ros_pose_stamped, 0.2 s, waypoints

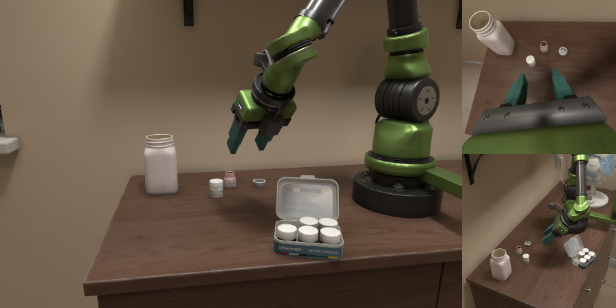R 316 -13 137, 17 -64 -75, -96 -27 0, 50. Camera 440 624 278, -14 -96 -24, -99 15 -1
pose: {position: {x: 0.3158, y: -0.0128, z: 0.1366}, orientation: {x: 0.746, y: -0.565, z: 0.280, w: 0.215}}
gripper: {position: 0.0502}

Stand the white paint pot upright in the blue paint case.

pose: {position: {x: 0.3429, y: -0.0530, z: 0.1212}, orientation: {x: 0.728, y: -0.588, z: 0.274, w: 0.220}}
